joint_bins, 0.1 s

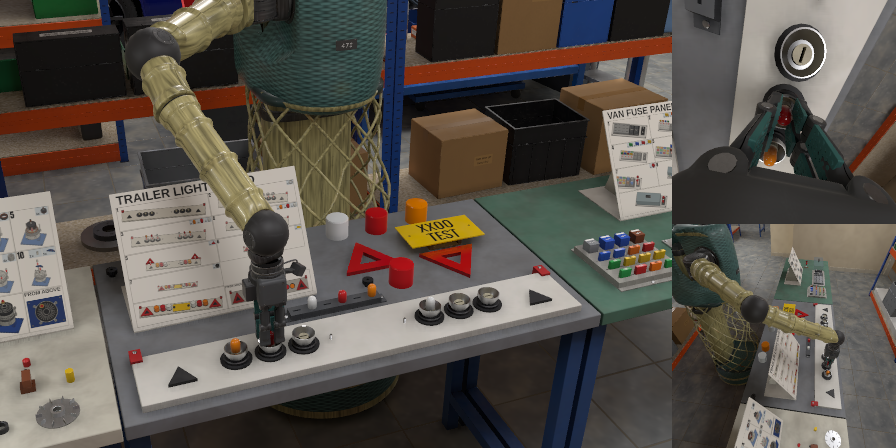R joints 92 42 54 69 -74 -59 -68, 875 -433 69, 1 0 -100, 100 -1 1, 16. Torso joints 814. Base. Camera 2150 -791 1058, -81 32 -49, 36 93 1

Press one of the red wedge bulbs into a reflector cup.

130 129 128 131 126 127 131 92 128 128 128 128
